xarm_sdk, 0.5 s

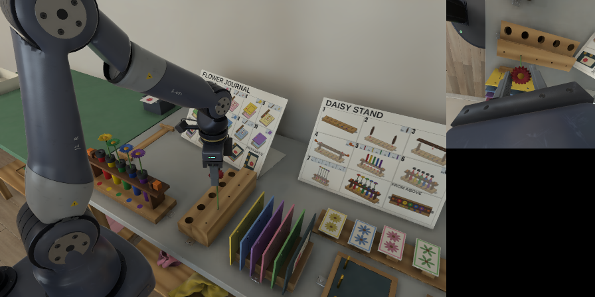R 411 -102 208, 1 1 -100, 87 49 1, 40. Base. Camera -59 -439 727, 67 44 -60, 54 -84 -2
arm.set_servo_cartesian([411.2, -101.8, 207.7, 179.2, 0.1, 119.5])
arm.set_gripper_position(309)
base.move(0.0, 0.0, 0.0)

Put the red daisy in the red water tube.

arm.set_servo_cartesian([411.3, -102.6, 217.3, 179.1, 0.1, 119.5])
arm.set_gripper_position(282)
base.move(0.0, -0.1, 0.0)
